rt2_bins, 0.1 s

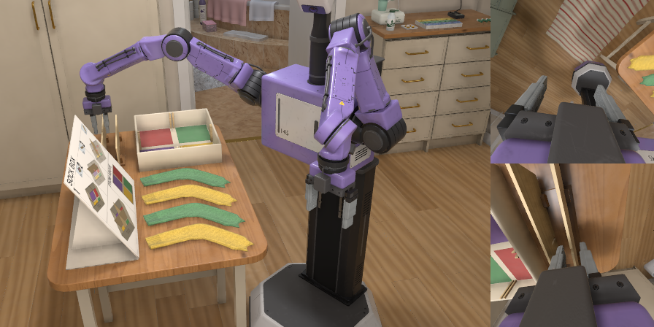R 411 -699 102, -1 0 -100, 84 -54 -1, 30. L 412 325 220, 0 0 -100, 0 -100 0, 94. Base. Camera 1264 917 917, -61 -62 -48, -71 71 -1

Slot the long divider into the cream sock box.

0 128 128 122 128 128 128 174 128 128 128 128 128 128 0 128 128 128
